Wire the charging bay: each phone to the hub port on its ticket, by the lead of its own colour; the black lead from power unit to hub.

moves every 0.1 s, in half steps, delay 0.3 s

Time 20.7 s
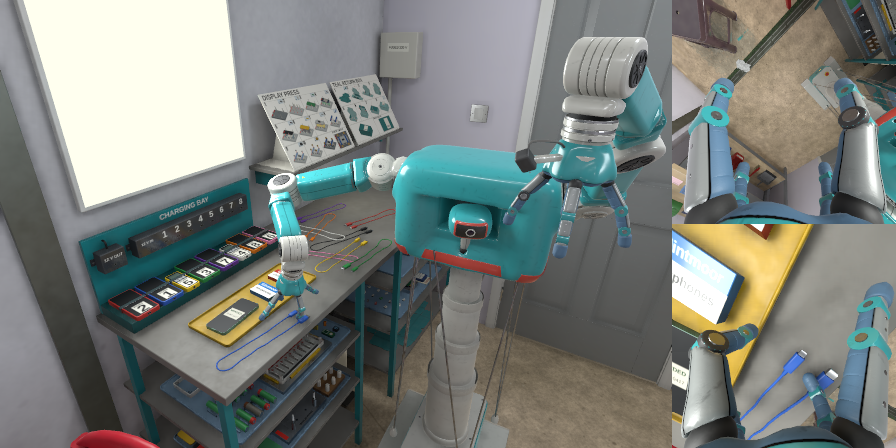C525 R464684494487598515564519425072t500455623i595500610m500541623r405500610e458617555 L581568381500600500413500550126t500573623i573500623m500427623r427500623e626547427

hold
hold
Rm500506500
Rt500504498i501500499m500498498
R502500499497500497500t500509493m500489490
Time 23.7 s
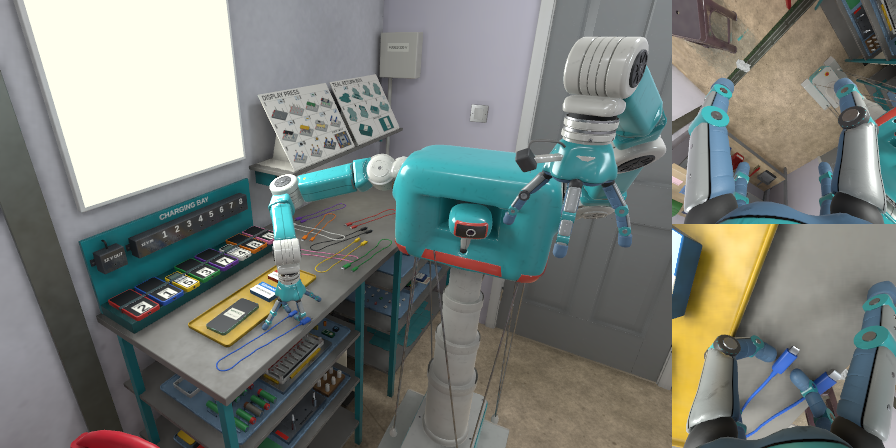C525 R466689490501600502565501424025t500481611i596500609m500519611r407500611e459619559 L581568381500600500413500550126t500573623i573500623m500427623r427500623e626547427

Rm500495500
Rt500504500m500496500
R501498502t500504500m500496500
Rm500496501
Rt500504500m500496500
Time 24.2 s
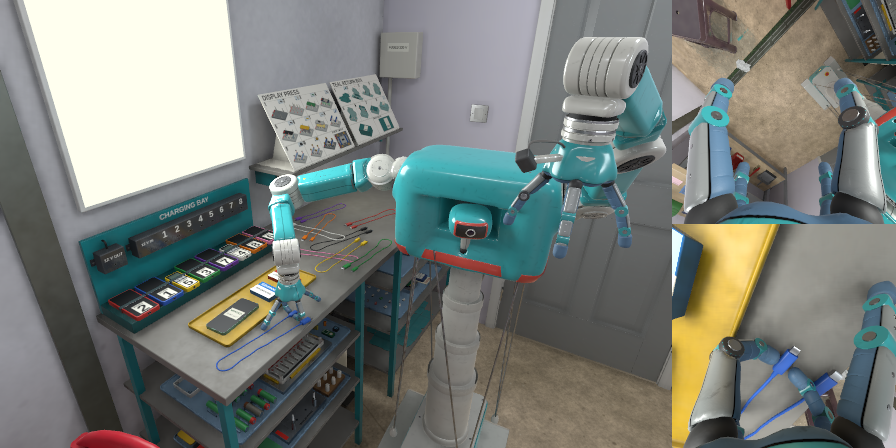C525 R466689490501600502565501424017t500485611i596500609m500515611r404500609e459619559 L581568381500600500413500550126t500573623i573500623m500427623r427500623e626547427

Rt500502499m500497498r501500501
Rt500506495i496500503m500490493r504500503
Rt500510491i495500504m500484487r505500504
Ri495500504r505500504
Rt500511492i495500504m500484487r505500504
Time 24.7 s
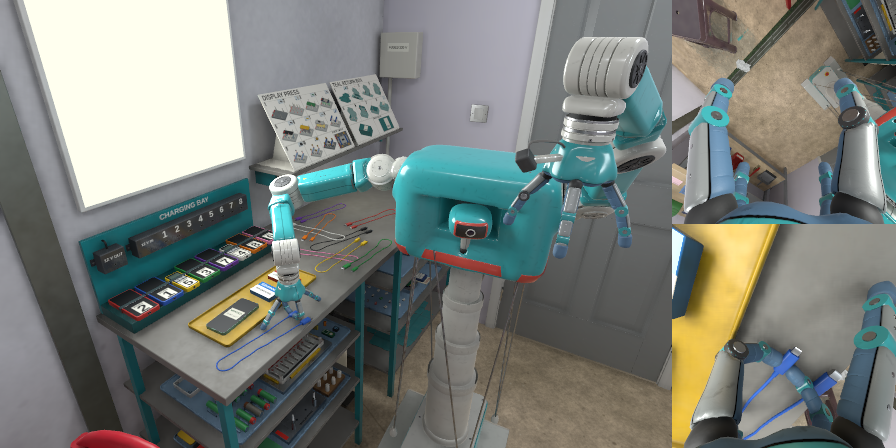C525 R466689490502600502565501424009t500489611i596500609m500512611r404500608e458619559 L581568381500600500413500550126t500573623i573500623m500427623r427500623e626547427

Ri495500504m500483487r505500504
Ri494500504r505500504
Ri494500504r505500504
hold
R500492503499498498500i494500504m500483486r505500504
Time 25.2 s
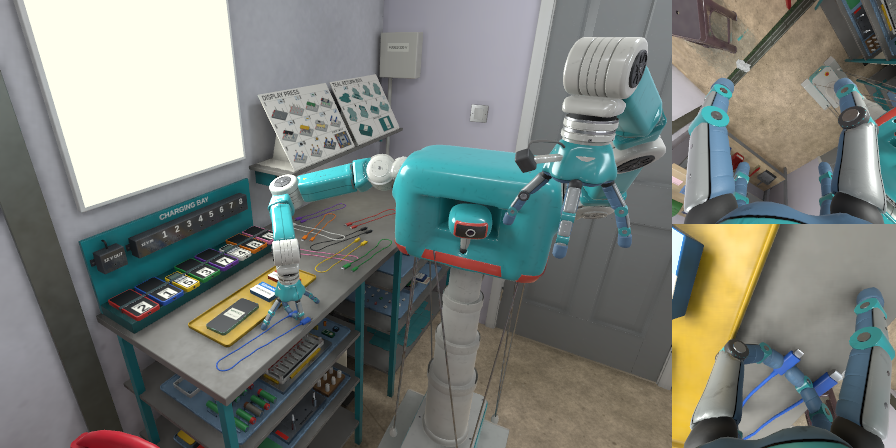C525 R466689490501600502565501424007t500490610i589500614m500511610r405500610e458619559 L581568381500600500413500550126t500573623i573500623m500427623r427500623e626547427

R495484504500494497500
R488476508505486496500i494500503r505500504
R478468511508474493500i495500503r506500504
R465468517511458491500
R454472523514444488500t500511491i496500502r506500504
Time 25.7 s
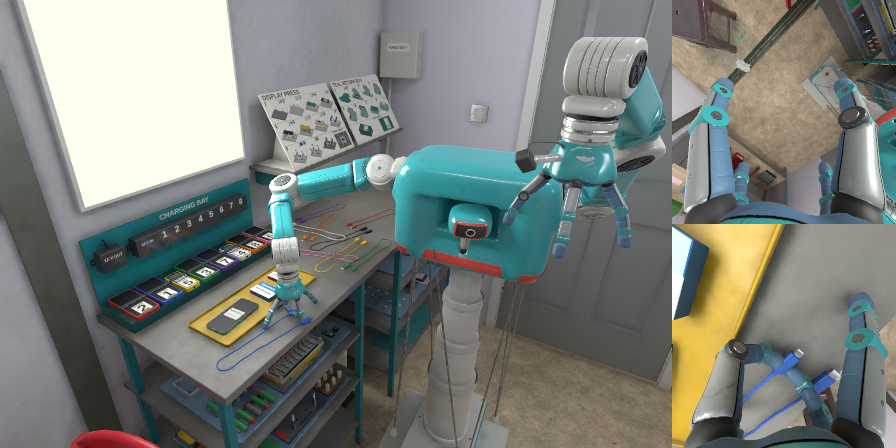C525 R465688491502600502566500425007t500490610i584500618m500510610r409500613e458618560 L581568381500600500413500550126t500573623i573500623m500427623r427500623e626547427

R447474527518436487500i498500501r506500503
R444476530521434490500r506500503
R443476528523432493500i499500500r506500503
R443476528523432496500r505500503
R447478527521436500500
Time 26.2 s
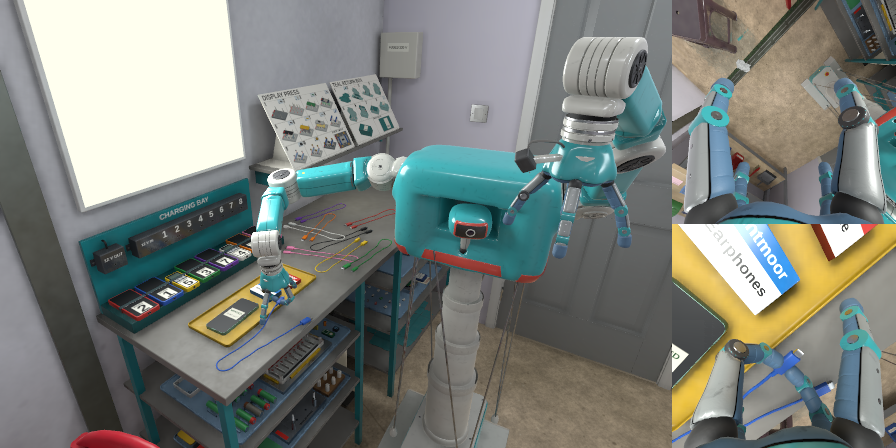C525 R455680496507598517591500459007t500490610i577500621m500510610r417500618e457613558 L581568381500600500413500550126t500573623i573500623m500427623r427500623e626547427

R453480525520442501500i499500500r503500502
R464482520515454503500
R476488515510468502500
R488492508504484502500
R497496503
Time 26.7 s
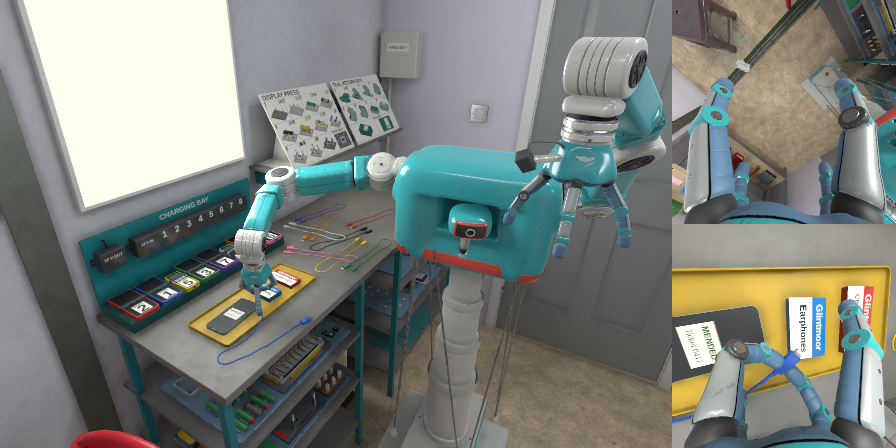C525 R439675504493592538598500518007t500490610i576500621m500510610r423500621e456610553 L581568381500600500413500550126t500573623i573500623m500427623r427500623e626547427

hold
hold
hold
hold
hold
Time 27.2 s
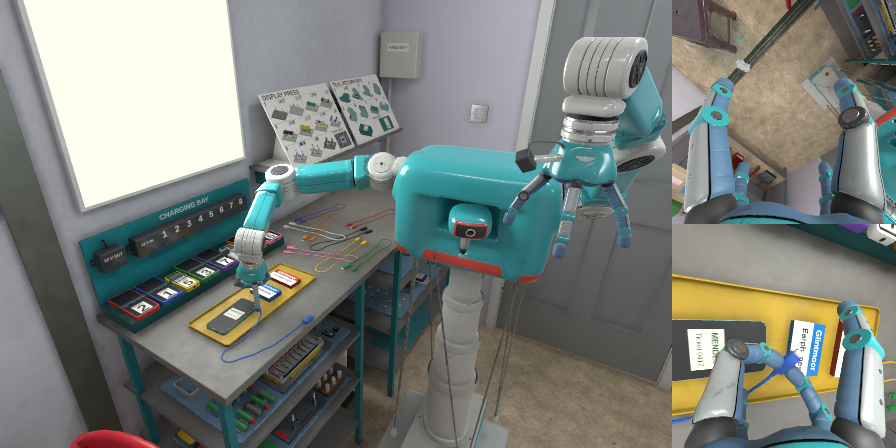C525 R436673505486590540594500533007t500490610i575500622m500510610r424500622e456609553 L581568380500600500413500550126t500573623i573500623m500427623r427500623e626547427

hold
hold
hold
hold
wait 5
B505501499
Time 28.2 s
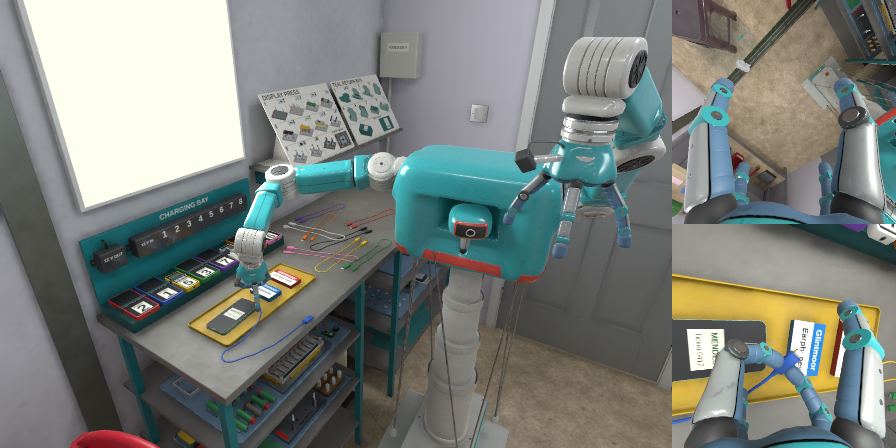C525 R436673505486590540595500533007t500490610i575500622m500510610r424500622e456609553 L581568381500600500413500550126t500573623i573500623m500427623r427500623e626547427

B516500497
L497500497 B530500494
B542500488
B551499484
B554498480
B552498481
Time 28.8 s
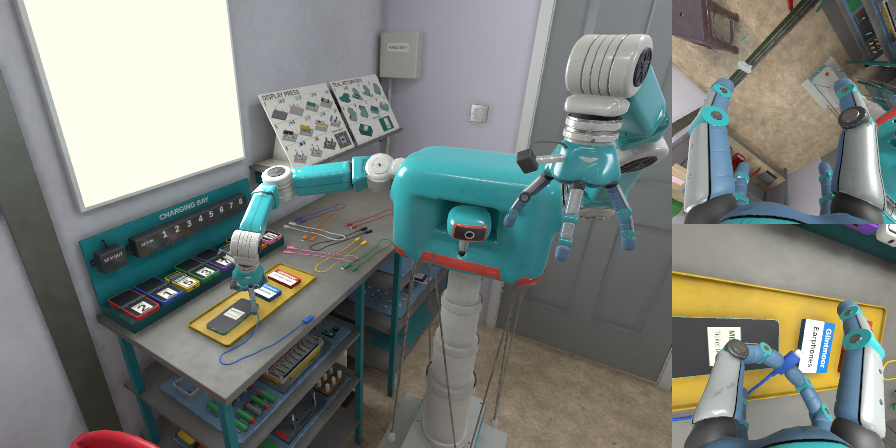C525 R433673499486591540594500533007t500490610i575500622m500510610r424500622e452609546 L578567375500600500413500549126t500573623i573500623m500427623r427500623e623547421

R501496504500500500500 B545497487
B535497491
B520496496
hold
hold
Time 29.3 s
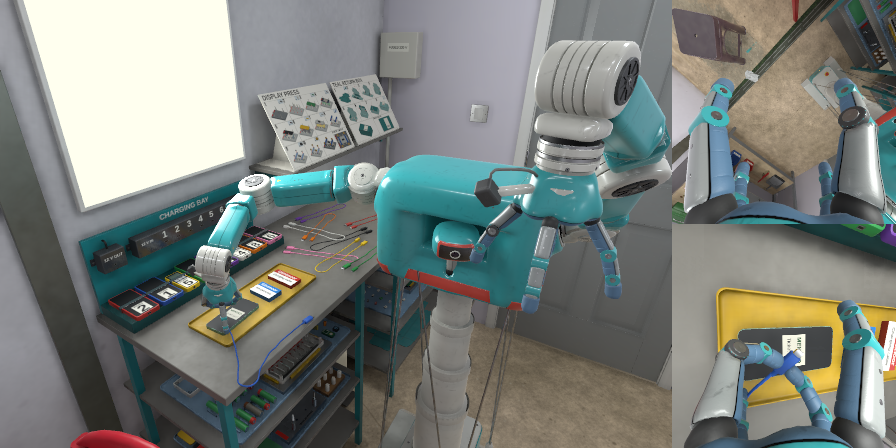C525 R418674481488590541596499529007t500490610i575500622m500510610r424500622e441609528 L558568351500600500415500553126t500573623i573500623m500427623r427500623e605547396

hold
hold
R499500498
hold
hold
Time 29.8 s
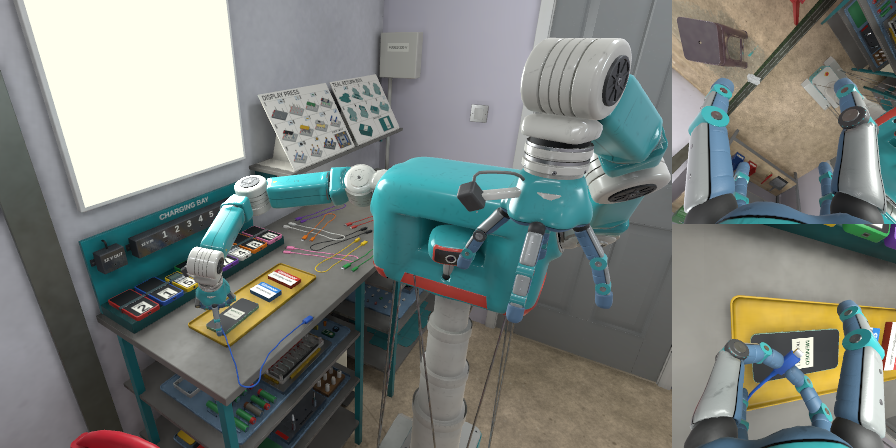C525 R416673479488590541596500528007t500490610i575500622m500510610r424500622e438609525 L555568348500600500416500554126t500573623i573500623m500427623r427500623e602547391

hold
hold
hold
L501496502 B500500500
hold
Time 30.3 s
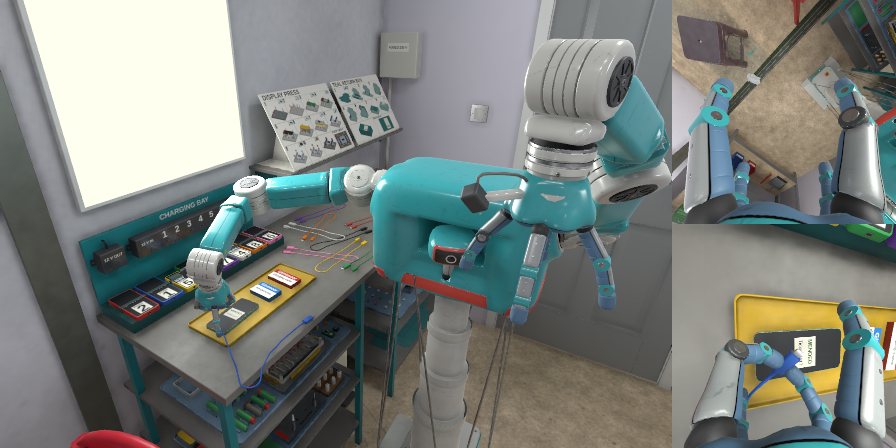C525 R416673478488590541596500528007t500490610i575500622m500510610r424500622e438609525 L555568347500600500415500553126t500573623i573500623m500427623r427500623e602547391

hold
hold
hold
hold
hold
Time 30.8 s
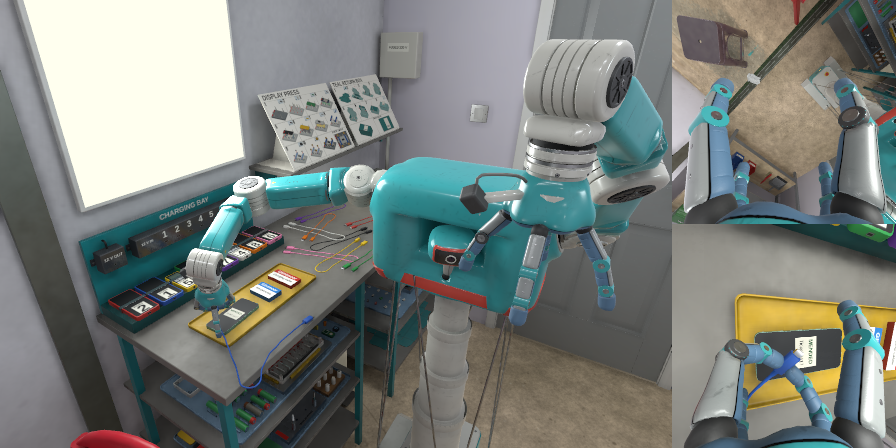C525 R416673478488590541596499529007t500490610i575500622m500510610r424500622e438609525 L555568347500600500415500553126t500573623i573500623m500427623r427500623e602547391

hold
hold
hold
hold
hold
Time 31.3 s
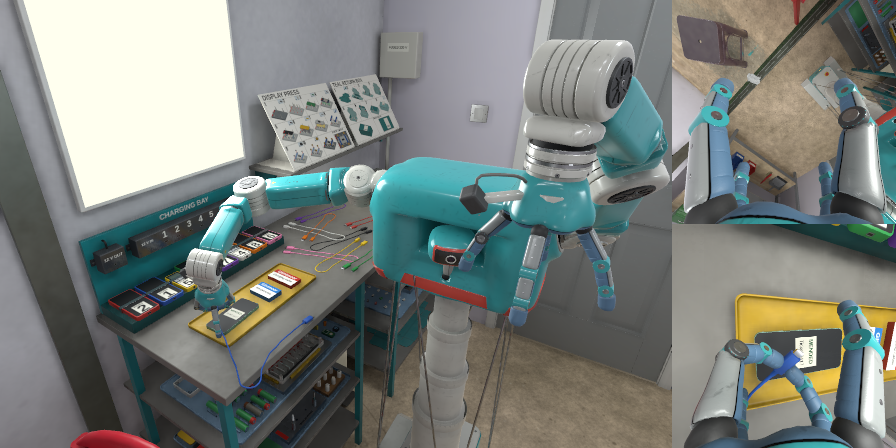C525 R416673478488590541596499529007t500490610i575500622m500510610r424500622e438609525 L555568347500600500415500553126t500573623i573500623m500427623r427500623e602547391

hold
hold
R493494501500488500500
R484490500500472500500
R471484506500456500500
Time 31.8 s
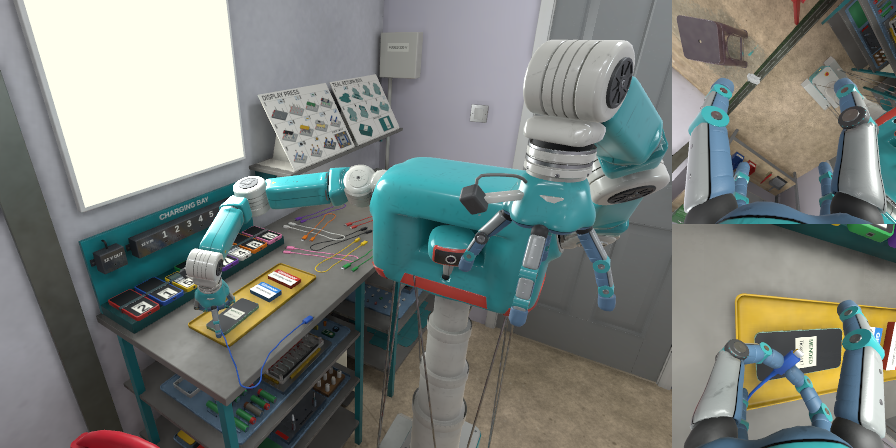C525 R416673478488590541596499529007t500490610i575500622m500510610r424500622e438609525 L555568347500600500415500553126t500573623i573500623m500427623r427500623e602547391

R459478514498444501500
R451476523498438501500
R449478530500440500500
R452486530500454500500
R458496528498470501500
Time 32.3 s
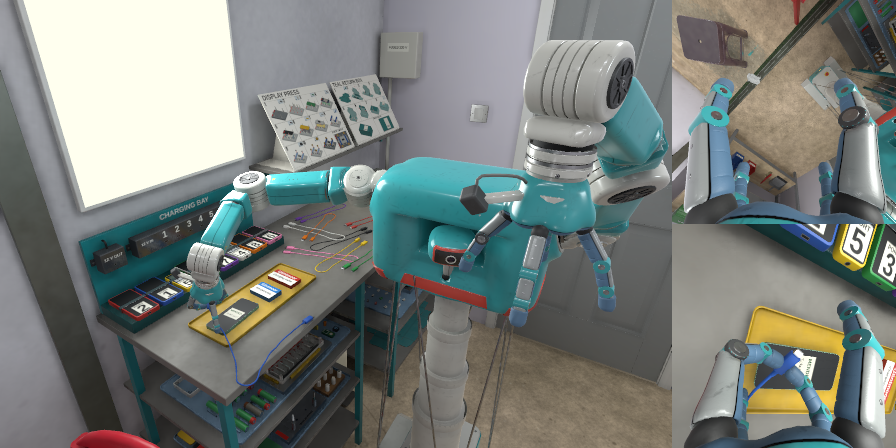C525 R409671479476590535583500556007t500490610i575500622m500510610r424500622e438605528 L555568347500600500415500553126t500573623i573500623m500427623r427500623e602547391

R469502522498484501500
R479502515
hold
R498498504500500500500
hold
